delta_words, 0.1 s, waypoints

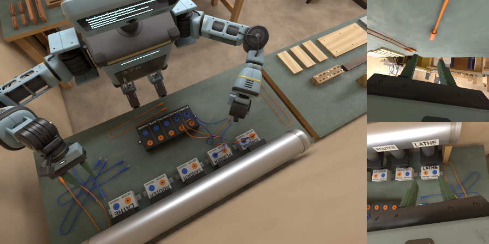R -321 645 59, 37 78 -50, -81 0 -59, 46. L 325 860 520, 30 61 73, -93 0 38, 46. Base. Camera 935, 2 92 39, 100 -2 0

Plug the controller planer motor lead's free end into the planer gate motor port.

R left 1 tipaway 0 L down 2 tipaway 0 B500500500
